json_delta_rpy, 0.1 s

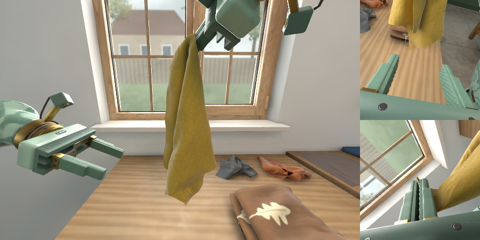R 557 -27 1259, 80 45 -39, -50 16 -85, 2. L 507 150 1030, -2 -92 -40, -100 2 0, 60. Base. Head 0 14. Camera 282 0 1178, 97 0 -25, 0 -100 0

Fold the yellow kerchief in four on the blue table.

{"right": {"position": {"x": -1.7, "y": 0.3, "z": 0.2}, "rotation": {"roll": -0.1, "pitch": -0.1, "yaw": 2.6}, "grip": 0.00}, "left": {"position": {"x": 1.9, "y": 0.6, "z": 0.9}, "rotation": {"roll": -0.6, "pitch": 0.0, "yaw": 0.0}}}
